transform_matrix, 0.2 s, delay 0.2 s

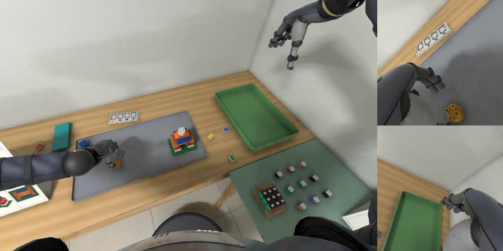R 532 -299 433, 0 0 -100, 100 0 0, 96, tips 15 -12 123, 21 106 124, 4 106 125, -13 107 122, -28 104 102. L 416 286 72, 0 0 -100, -99 -16 0, 53, tips 15 -12 124, 24 -81 125, 7 -81 126, -10 -40 66, -21 -40 59. Camera 123 -4 665, 59 -4 -81, -7 -100 0
right matrix: -0.001 1.000 0.000 0.532 1.000 0.001 0.000 -0.299 0.000 0.000 -1.000 0.433; gripper: 0.096; thumb: 0.015 -0.012 0.123; index: 0.021 0.106 0.124; middle: 0.004 0.106 0.125; ring: -0.013 0.107 0.122; little: -0.028 0.104 0.102
left matrix: 0.156 -0.988 0.001 0.416 -0.988 -0.156 -0.003 0.286 0.003 0.000 -1.000 0.072; gripper: 0.053; thumb: 0.015 -0.012 0.124; index: 0.024 -0.081 0.125; middle: 0.007 -0.081 0.126; ring: -0.010 -0.040 0.066; little: -0.021 -0.040 0.059

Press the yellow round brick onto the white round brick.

right matrix: 0.001 1.000 0.000 0.532 1.000 -0.001 0.000 -0.299 0.000 0.000 -1.000 0.433
left matrix: 0.190 -0.982 0.001 0.413 -0.982 -0.190 -0.003 0.296 0.003 0.000 -1.000 0.063; little: -0.022 -0.040 0.059
